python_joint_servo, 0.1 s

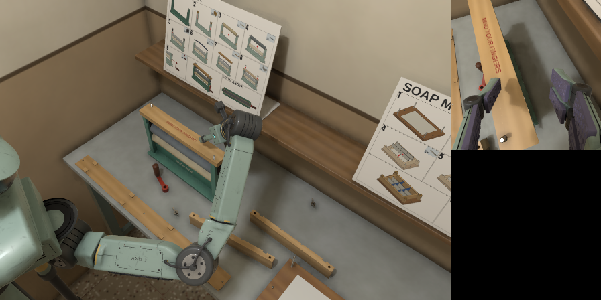R joints 48 88 -53 89 -62 96 -33, 735 76 1056, 0 68 -74, 100 -7 -6, 66. Torso joints 594. Base. Camera 340 -640 1911, 34 57 -75, 84 -54 -2
arm.servo_j([0.830, 1.538, -0.922, 1.554, -1.078, 1.669, -0.578])
arm.gripper.move(0.066)
torso.move(0.594)
base.move(0.000, 0.000, 0.000)

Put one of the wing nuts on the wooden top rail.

arm.servo_j([0.879, 1.537, -0.939, 1.515, -1.131, 1.634, -0.529])
